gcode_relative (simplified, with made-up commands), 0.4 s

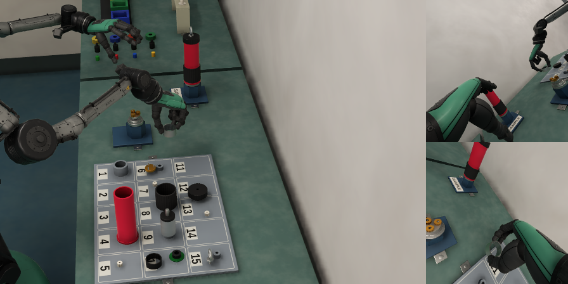R 585 -198 96, 0 0 -100, 99 12 0, 31, tips 15 22 124, 24 68 125, 6 70 125, -10 42 56, -22 42 51. L 620 166 154, 39 -60 -70, -39 59 -71, 96, tips 15 12 123, 21 -106 124, 4 -106 125, -12 -107 122, -28 -104 102. Base. Camera -124 -1665 1184, 41 71 -58, 86 -50 0

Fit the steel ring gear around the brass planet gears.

T1 G91 G1 X-23.1 Y86.2 Z24.6 A-0.1 B-0.2 C3.6 S16.6
